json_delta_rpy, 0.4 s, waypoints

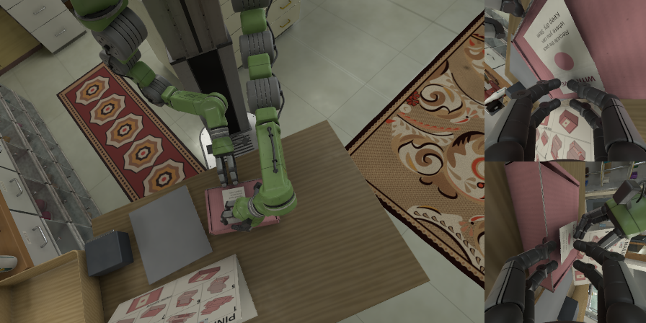R 511 -48 981, 88 -13 -46, 45 -6 89, 25, tips 18 -20 146, 18 20 146, -18 20 146, -18 -20 147. L 632 -79 971, -10 -58 -81, 59 62 -52, 8, tips 18 10 143, 18 -15 147, -18 -15 147, -18 15 147. Base. Camera 794 14 1771, -39 0 -92, 30 94 -13

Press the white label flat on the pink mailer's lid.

{"right": {"position": {"x": -53.7, "y": -3.7, "z": 30.0}, "grip": 0.24, "thumb": {"thumb_x": 0.0, "thumb_y": -4.7, "thumb_z": 0.0}, "index": {"index_x": 0.0, "index_y": 5.0, "index_z": 0.0}, "middle": {"middle_x": 0.0, "middle_y": 4.5, "middle_z": 0.0}, "ring": {"ring_x": 0.0, "ring_y": -4.6, "ring_z": 0.0}}, "left": {"position": {"x": -4.4, "y": -0.7, "z": -2.0}, "rotation": {"roll": 0.1, "pitch": 0.6, "yaw": 0.4}, "grip": 0.35, "thumb": {"thumb_x": 2.9, "thumb_y": 35.1, "thumb_z": 8.6}, "index": {"index_x": 0.0, "index_y": -0.3, "index_z": 0.1}, "middle": {"middle_x": 0.0, "middle_y": -0.3, "middle_z": 0.1}, "ring": {"ring_x": 0.0, "ring_y": 0.3, "ring_z": 0.1}}, "base": {"forward": 0.3, "left": 0.0, "turn_left": 0.0}}
